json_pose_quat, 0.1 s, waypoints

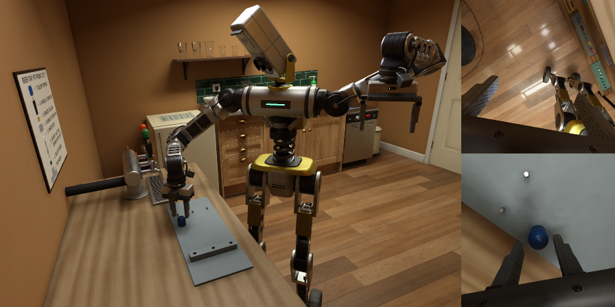R 414 -287 59, 0 0 -100, -14 99 0, 43. L 331 374 423, 0 0 -100, 0 -100 0, 110. Base. Camera 1198 307 641, -85 -40 -34, -41 91 -5
{"right": {"position": [0.414, -0.287, 0.059], "rotation": [0.001, 0.069, -0.998, 0.001], "gripper": 0.043}, "left": {"position": [0.331, 0.374, 0.423], "rotation": [0.000, 1.000, 0.000, 0.000], "gripper": 0.110}, "base": [0.000, 0.000, 0.000]}

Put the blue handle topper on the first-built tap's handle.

{"right": {"position": [0.413, -0.287, 0.024], "rotation": [0.000, 0.069, -0.998, 0.000]}, "left": {"position": [0.330, 0.373, 0.423]}, "base": [0.000, 0.000, -0.001]}
